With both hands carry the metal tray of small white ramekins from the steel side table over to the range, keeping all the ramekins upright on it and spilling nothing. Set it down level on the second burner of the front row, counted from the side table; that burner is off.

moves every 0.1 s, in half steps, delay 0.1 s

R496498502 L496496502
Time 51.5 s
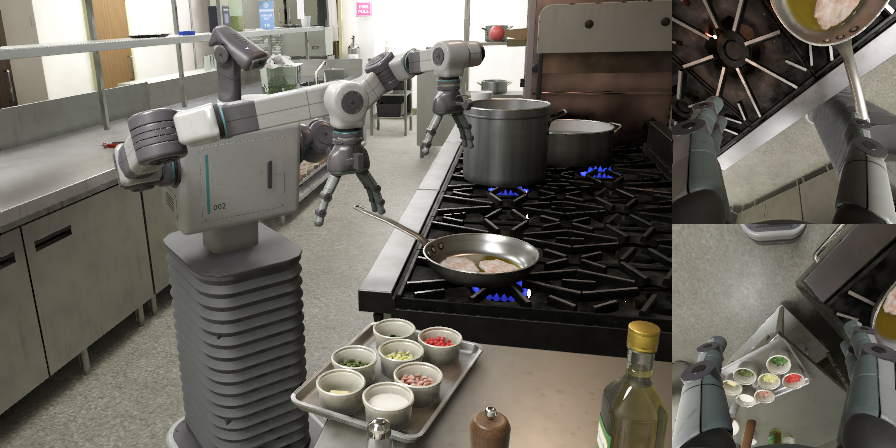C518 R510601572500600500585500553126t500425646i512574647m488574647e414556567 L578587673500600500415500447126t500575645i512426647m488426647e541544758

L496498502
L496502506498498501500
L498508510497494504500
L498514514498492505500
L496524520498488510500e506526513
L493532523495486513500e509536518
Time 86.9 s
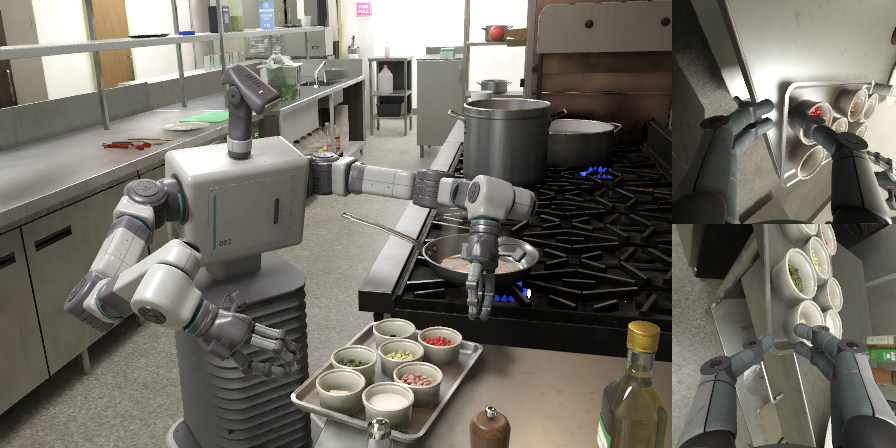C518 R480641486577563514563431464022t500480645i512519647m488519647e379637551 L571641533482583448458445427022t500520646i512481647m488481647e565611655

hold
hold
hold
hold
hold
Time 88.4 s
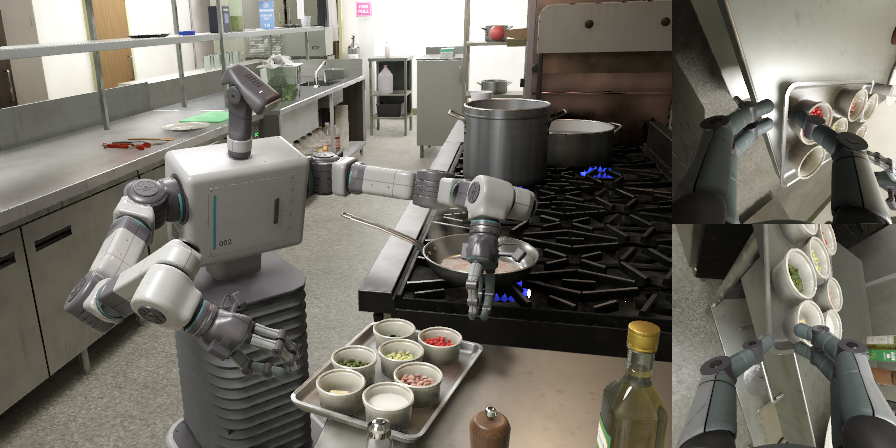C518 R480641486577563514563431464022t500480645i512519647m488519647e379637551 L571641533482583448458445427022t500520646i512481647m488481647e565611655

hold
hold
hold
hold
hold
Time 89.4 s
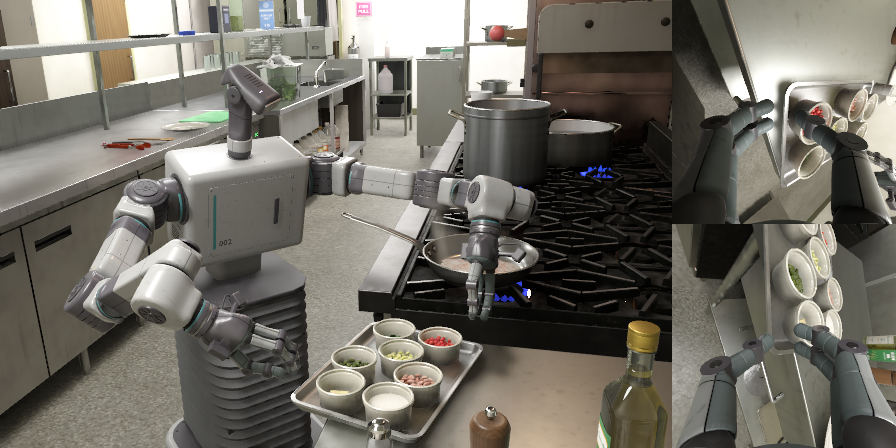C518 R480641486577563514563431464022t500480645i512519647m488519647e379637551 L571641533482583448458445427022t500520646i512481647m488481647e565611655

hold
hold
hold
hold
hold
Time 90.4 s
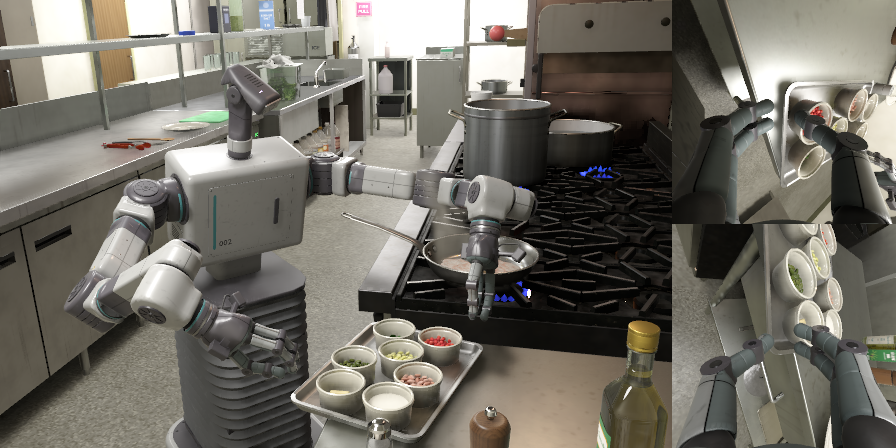C518 R480641486577563514563431464022t500480645i512519647m488519647e379637551 L571641533482583448458445427022t500520646i512481647m488481647e565611655

hold
hold
hold
hold
hold
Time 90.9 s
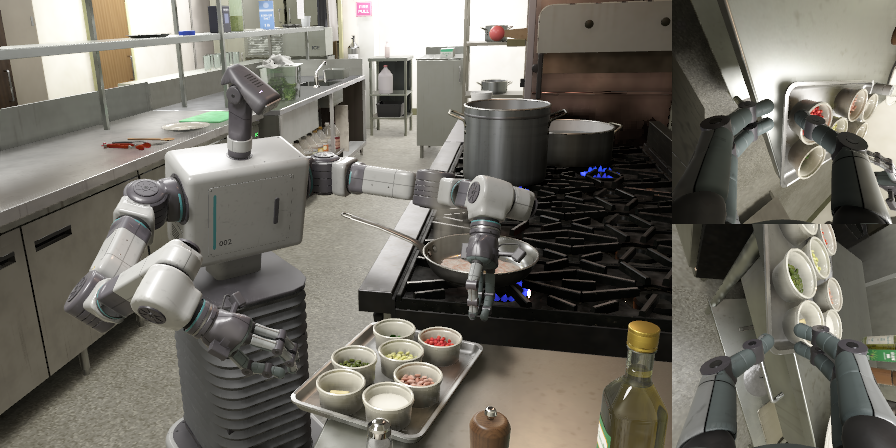C518 R480641486577563514563431464022t500480645i512519647m488519647e379637551 L571641533482583448458445427022t500520646i512481647m488481647e565611655

hold
hold
hold
hold
hold
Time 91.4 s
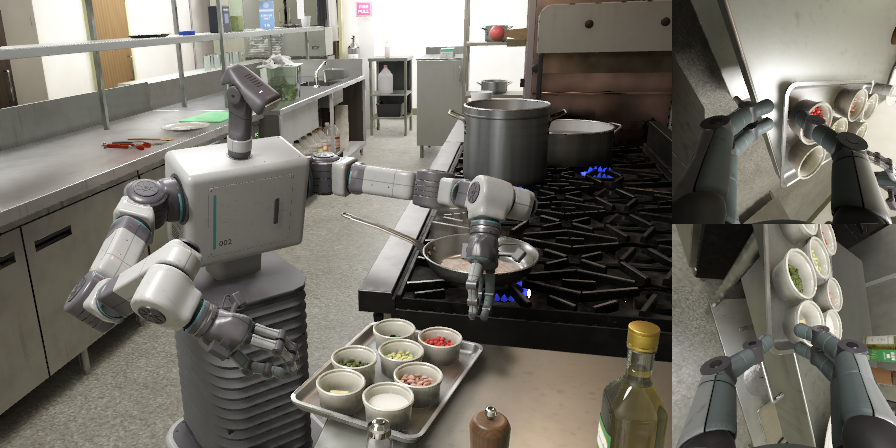C518 R480641486577563514563431464022t500480645i512519647m488519647e379637551 L571641533482583448458445427022t500520646i512481647m488481647e565611655

hold
R500500504 L497500499
R504504503 L495504494
R508514503 L493512486
R512520503 L492516479
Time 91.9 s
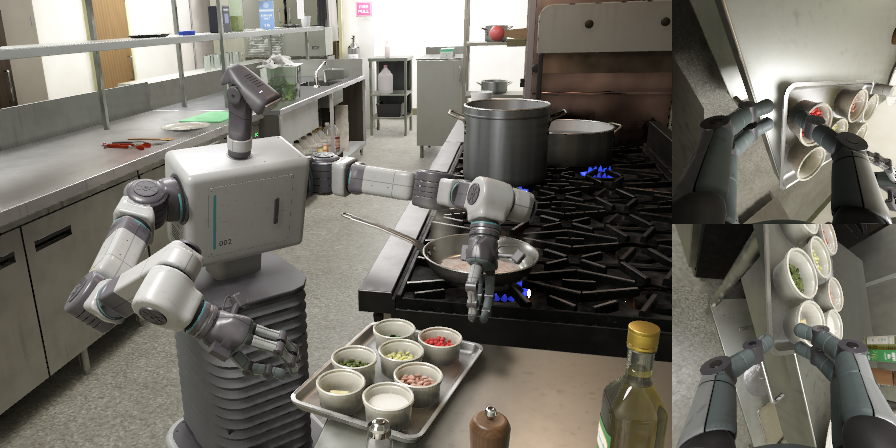C518 R481642486577563514563431464022t500480645i512519647m488519647e379637551 L570642531482583448458445427022t500520646i512481647m488481647e564611653

R514524502 L492522475
R514524502 L491524473
R511522504 L492522479
R506520504 L494518487
R504516503 L497516493499498498500
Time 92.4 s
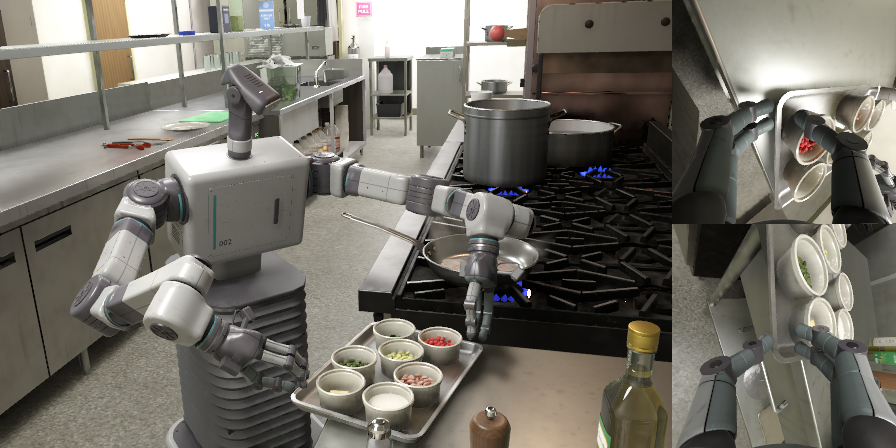C518 R484649486577563514563431464022t500480645i512519647m488519647e381640552 L568649525481583448458445427022t500520646i512481647m488481647e560613647

R504514503 L496516497
R502512504 L497514499
R502508504t500503500i500497500m500497500 L499510503t500497500i500503500m500503500
R500504504t500505500i500495500m500495500 L499506503t500494500i500505500m500505500
R500502504t500505500 L498502501i500505500m500505500
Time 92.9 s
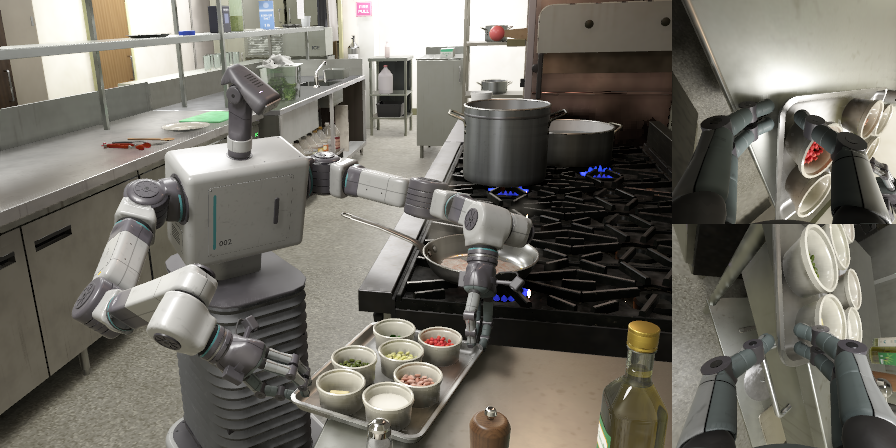C518 R485653486577563514563431464017t500483645i512517647m488517647e381641552 L568652524482583448459446427018t500518646i512483647m488483647e559614647

R502502504t500505500i500495500m500495500 L498502501t500494500i500505500m500505500
R501504502t500505500i500495500m500495500 L496504502t500494500i500505500m500505500
R502504504t500505500i500495500m500495500 L498504501t500494500i500505500m500505500
R502502504t500505500i500495500m500495500 L498504501t500494500i500505500m500505500
Rt500499500i500499500m500495500 Lt500499500i500506500m500501501
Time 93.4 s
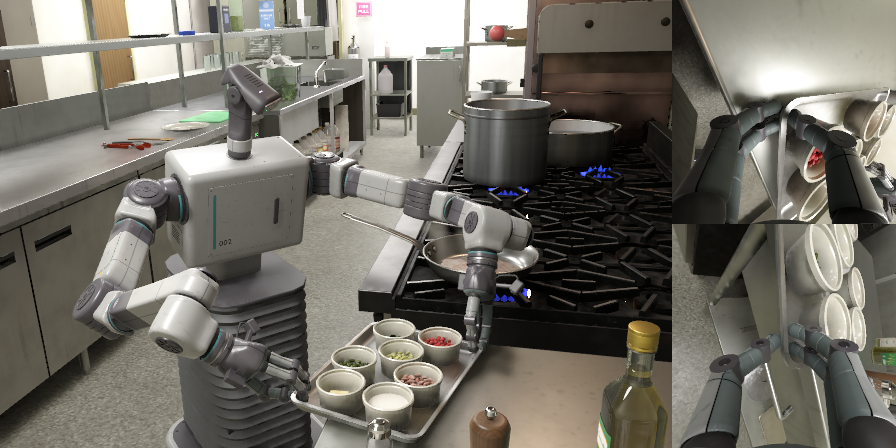C518 R485654487577563513563431464005t500489646i512512647m488510647e382641552 L568654523482583448459446427002t500510646i512490647m488491646e559615646

Rt500499500m500495500 Li500506499m500499500
Rt500505498i500495498m500497499 Lt500493497i500504498m500503499
Rt500515494i500488495m500492496 Lt500483492i500509495m500509496
Rt500522489i500481492m500486492 Lt500476487i500515492m500515493
Rt500523487i500479491m500484491 Lt500475486i500517492m500517492
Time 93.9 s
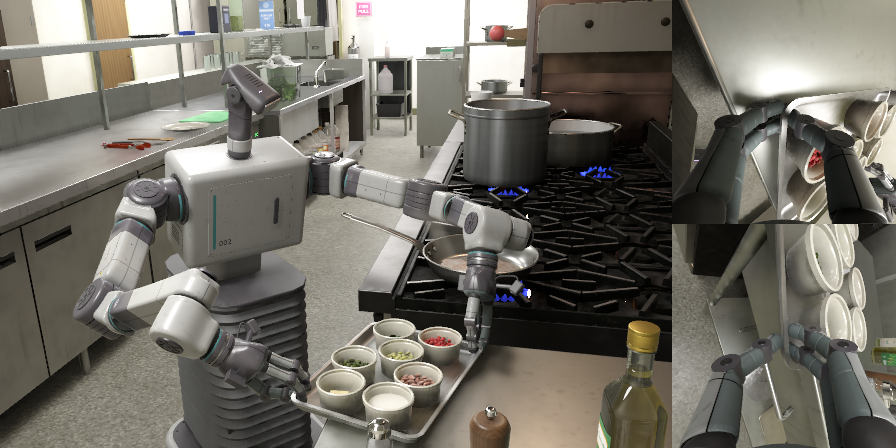C518 R485654487577563514563431464000t500491645i512511647m488506646e382642552 L568654523482583448459446427000t500508646i512493646m488492646e558615646

R501498502i500479490m500484491 Li500516492
hold
hold
hold
hold
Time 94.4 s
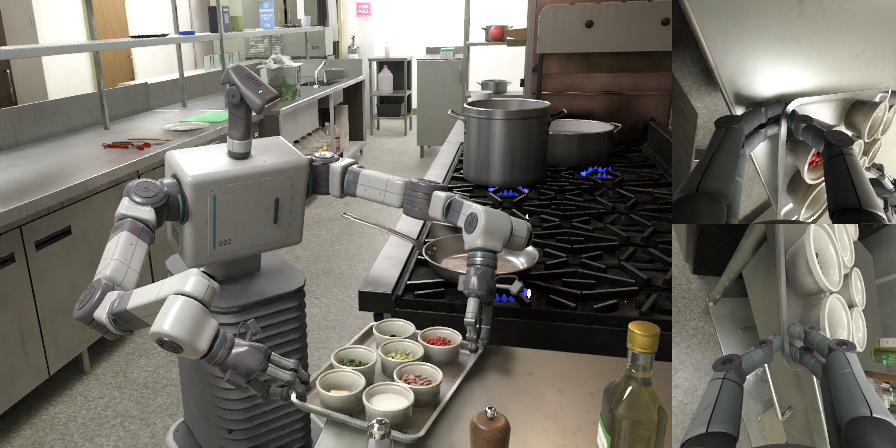C518 R485654487577563514563431464000t500492645i512511647m488506646e382642552 L568654523483584448459446427000t500508645i512493646m488492646e558615646

hold
R499496503 L499496503
R499492503 L499492503
R501486502 L499486503
R501478502 L499480503
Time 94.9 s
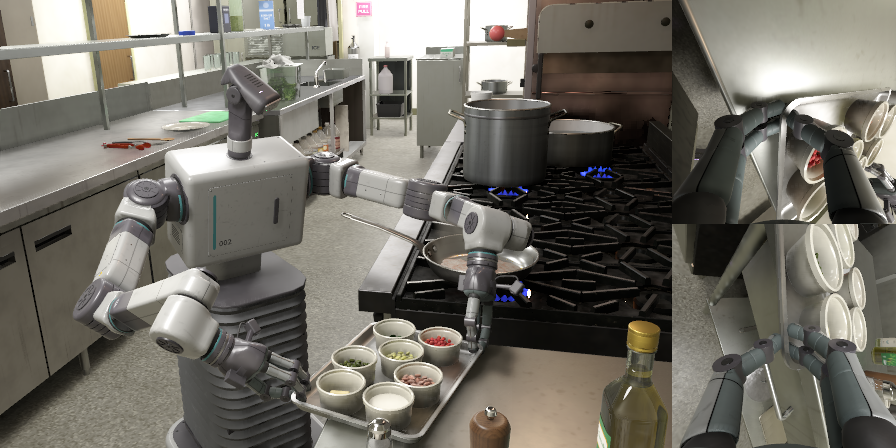C518 R486654486576563514563432464000t500492645i512510647m488505645e382641552 L568654523483584448458446427000t500508645i512493646m488492646e558615646

R499470503 L497472504
R496468506 L496466506
R496468506 L496468506
R497472504 L498470505
R499478503 L499478503
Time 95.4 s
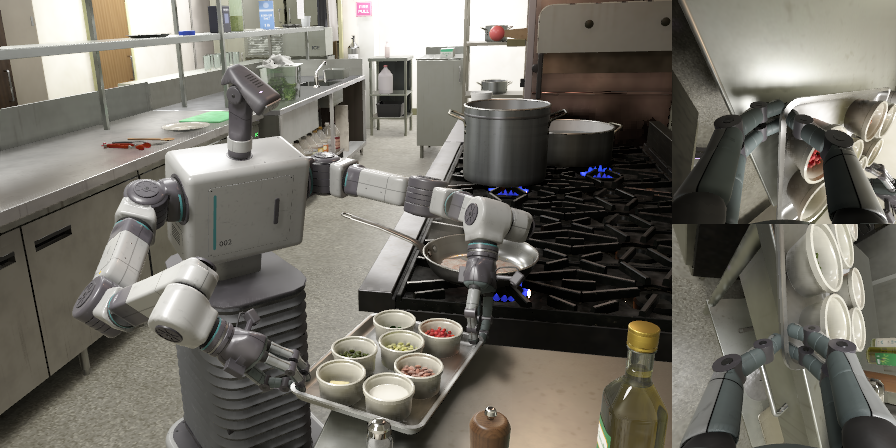C518 R485648487576563514563431464000t500492645i512511647m488505645e382639552 L568648523483584448458446427000t500508645i512493646m488492646e558612646

R499486503 L499484503
Rm500486493
hold
hold
hold
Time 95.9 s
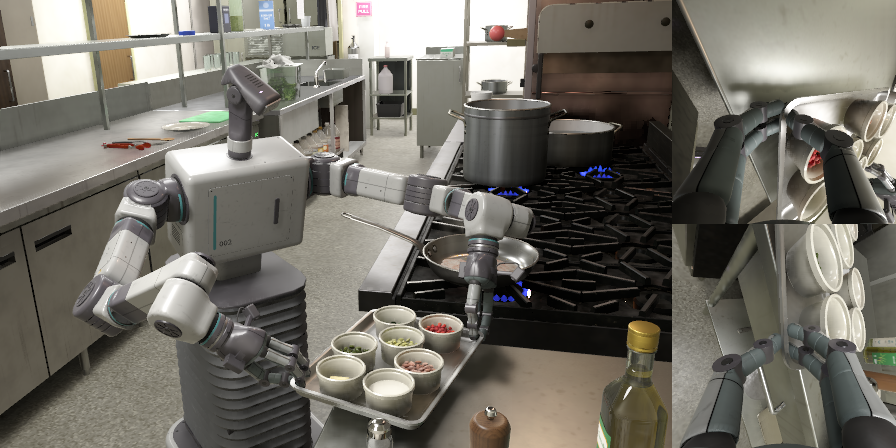C518 R486647486576563514563431464000t500492645i512511647m488505645e382639551 L568647523483584448458446427000t500508645i512493646m488492646e558611645

L498494505498500501500
hold
hold
hold
hold
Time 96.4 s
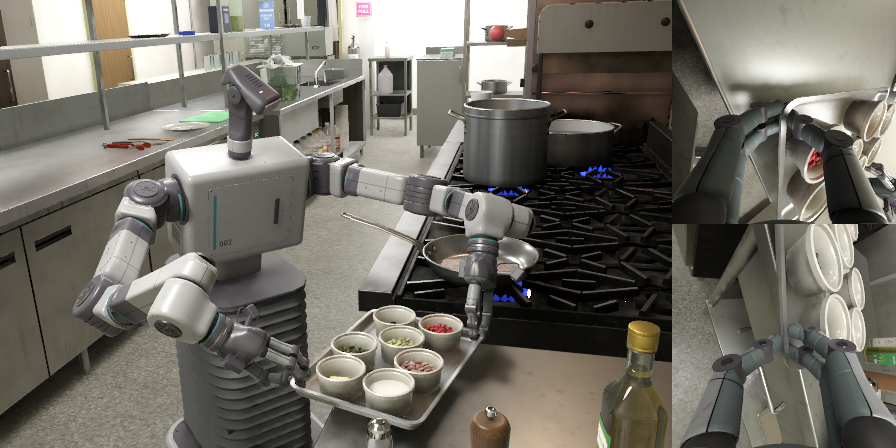C518 R486647486576563514563431464000t500492645i512511647m488505645e382639551 L568647523482584448459446427000t500508645i512493646m488492646e558612646

hold
hold
hold
Ri500479489
hold
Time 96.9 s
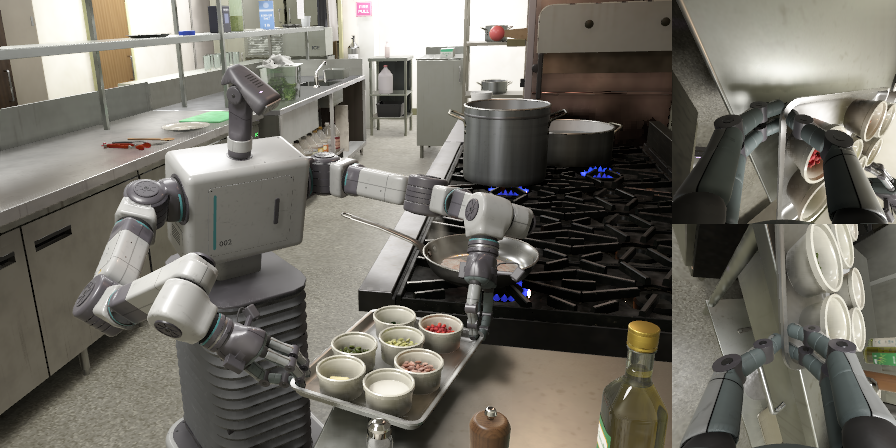C518 R486647486576563514563431464000t500492645i512511647m488505645e382639551 L568647523482584448459446427000t500508645i512493646m488492646e558612646

hold
hold
hold
hold
hold
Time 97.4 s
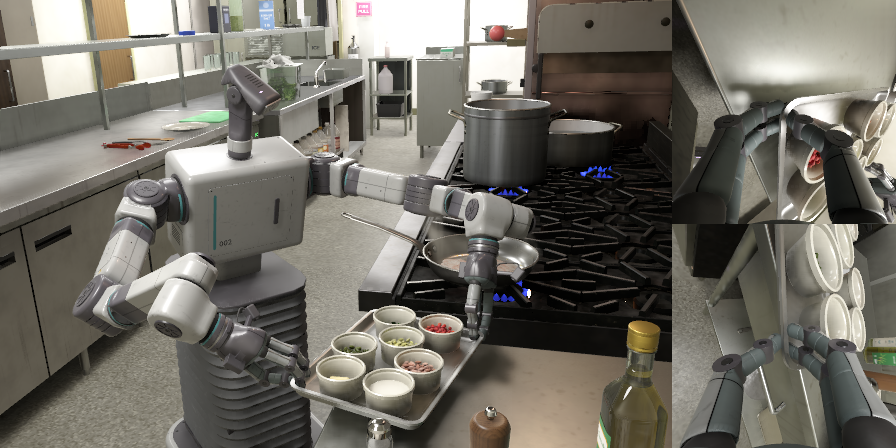C518 R486647486576563514563431464000t500492645i512510647m488505645e382639551 L568647523482584448459446427000t500508645i512493646m488492646e558612646

R497492504499498498500
hold
hold
R500494504
hold
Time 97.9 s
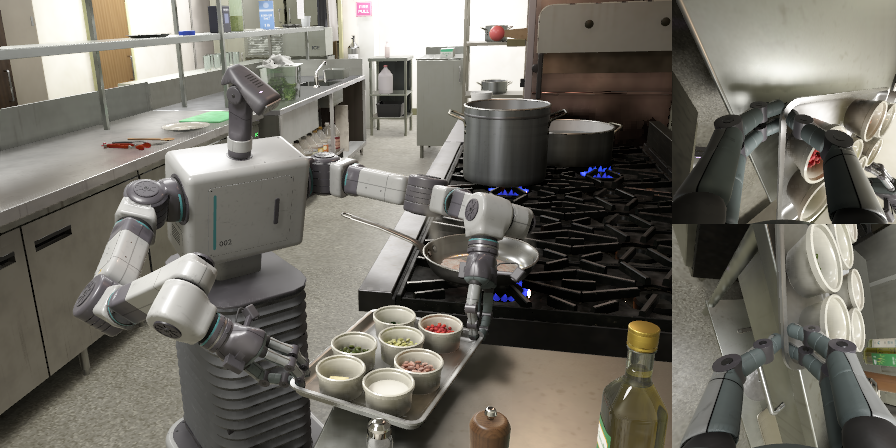C518 R486647486577563514563431464000t500492645i512510647m488505645e383639551 L568647523482584448459446427000t500508645i512493646m488492646e558612646

Rt500522488i500478489m500487494
hold
hold
hold
hold
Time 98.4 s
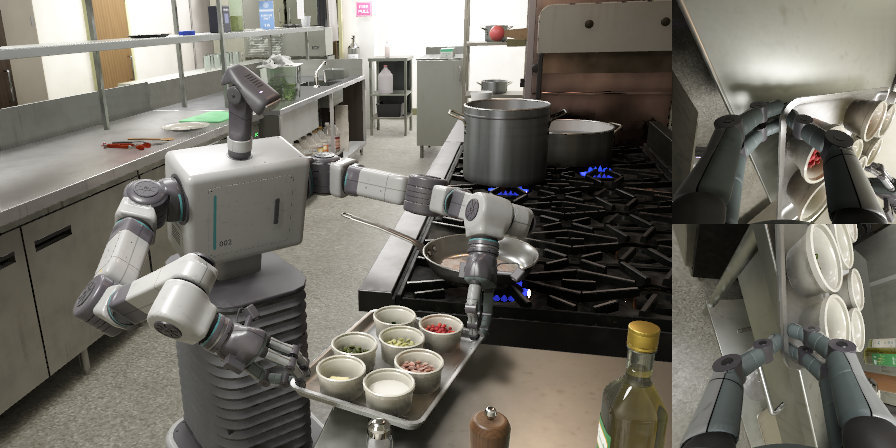C518 R486647486577563514563431464000t500491645i512510647m488504645e383639551 L568647523482584448459446427000t500508645i512493646m488492646e558612646

hold
hold
hold
hold
hold
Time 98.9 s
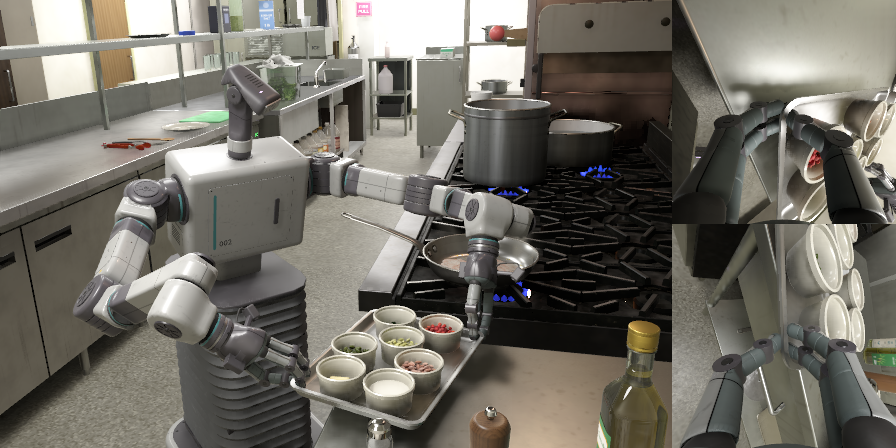C518 R486647486577563514563431464000t500491645i512510647m488504646e383639551 L568647523482584448459446427000t500508645i512493646m488492646e558612646

hold
hold
hold
hold
hold
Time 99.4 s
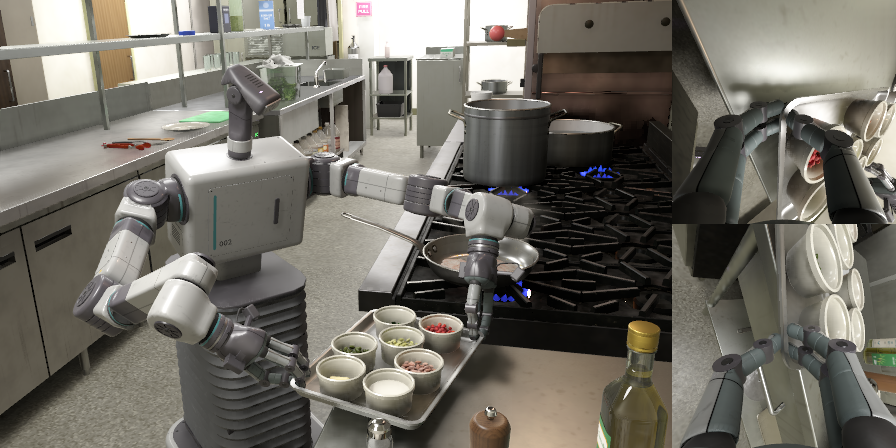C518 R486647486577563514563431464000t500491645i512510647m488504646e383639551 L568647523482584448459446427000t500507645i512493646m488492646e558612646

hold
Lm500518491
hold
hold
hold
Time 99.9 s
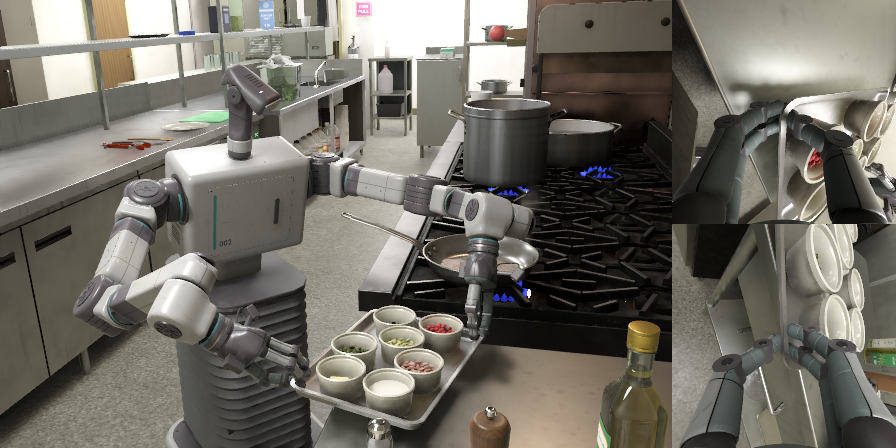C518 R486647486577563514563431464000t500491645i512510647m488504646e383639551 L568647523482584448459446427000t500508645i512493646m488492646e558612646

hold
hold
hold
Ri500478488m500488494
hold
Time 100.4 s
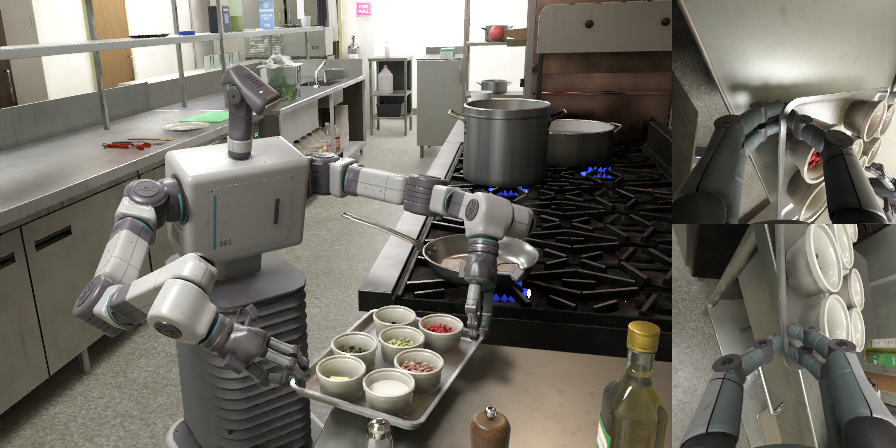C518 R486647486577563514563431464000t500491645i512510647m488504645e383639551 L568647523482584448459446427000t500508645i512493646m488492646e558612646

hold
hold
hold
hold
hold
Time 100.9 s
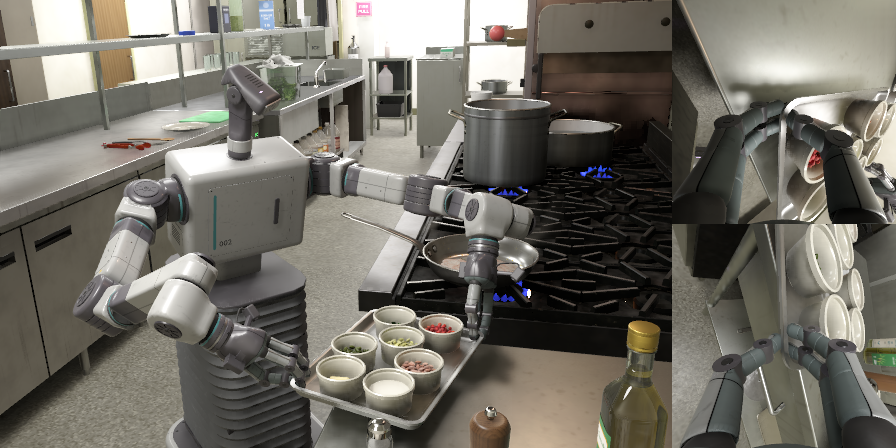C518 R486647486577563514563431464000t500491645i512510647m488504645e383639551 L568647523482584448459446427000t500507645i512493646m488492646e558612646

hold
hold
hold
hold
hold
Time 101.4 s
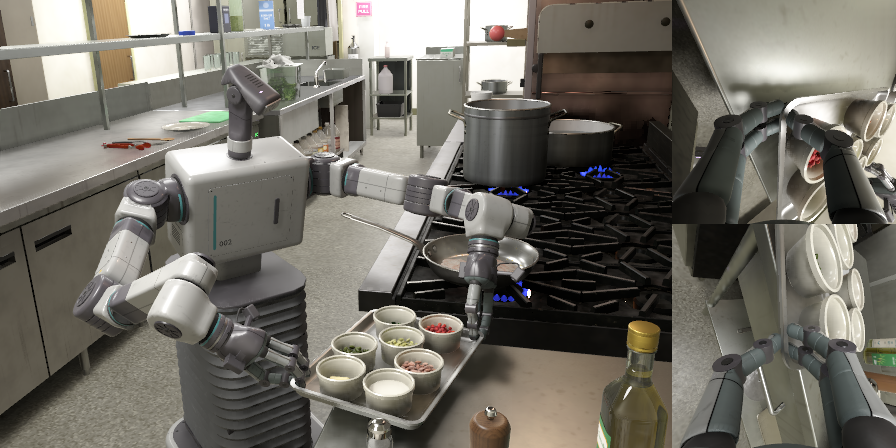C518 R486647486577563514563431464000t500491645i512510647m488504645e383639551 L568647523482584448459446427000t500507645i512493646m488492646e558612646

hold
hold
hold
hold
hold
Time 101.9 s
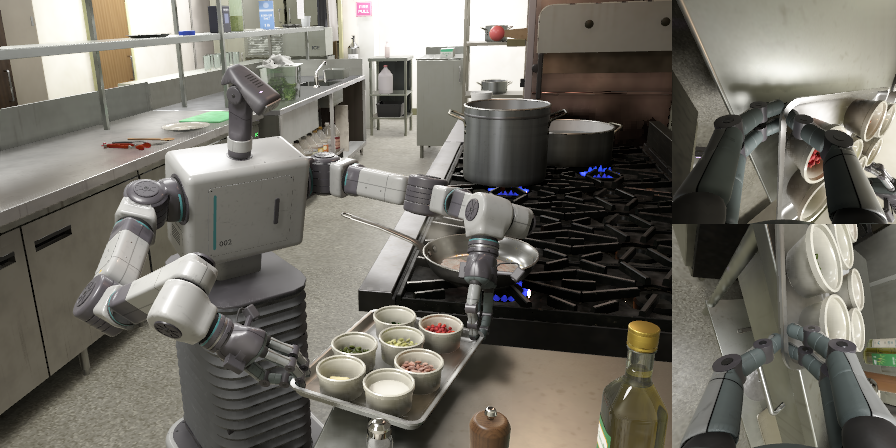C518 R486647486577563514563431464000t500491645i512510647m488504645e383639551 L568647523482584448459446427000t500507645i512493646m488492646e558612646

Ri500477488m500489495
hold
hold
hold
R497488504 L498486505
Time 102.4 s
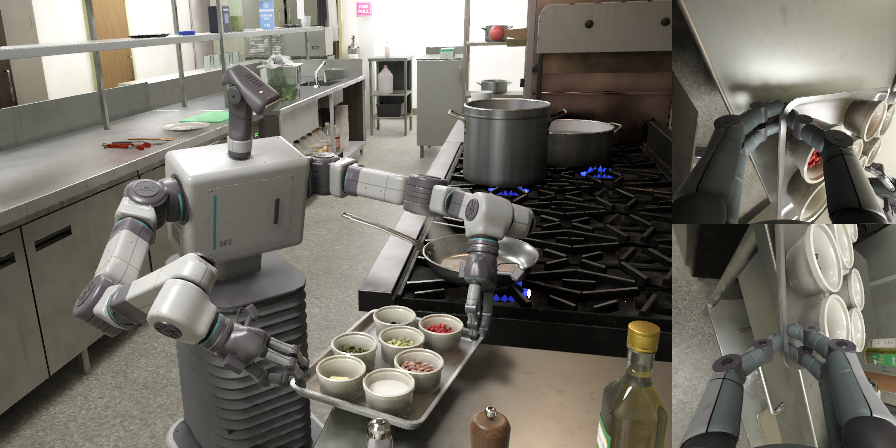C518 R486647486577563514563431464000t500491645i512510647m488504646e383639551 L568647523482584448459446427000t500507645i512493646m488492646e558612646

R497480504 L498480505
R497466504 L498466505
R498454505 L498456505
R500442504 L498440505
R499436507 L500436509
